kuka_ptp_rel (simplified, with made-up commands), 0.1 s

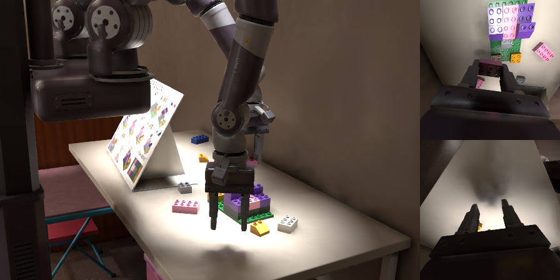R joints 47 38 48 108 0 -14 -104, 221 -361 68, 1 -1 -100, -84 55 -1, 50. L joints -44 58 21 67 -1 34 122, 407 -143 114, 1 1 -100, -97 23 0, 46. Torso joints 838. Base. Camera -232 -1086 481, 47 84 -27, 88 -48 2

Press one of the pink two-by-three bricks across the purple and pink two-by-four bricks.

L: PTP_REL {A1 -1.92, A2 2.73, A3 -1.76, A4 -3.40, A5 0.52, A6 2.08, A7 4.64}
L: GRIP(36.5)
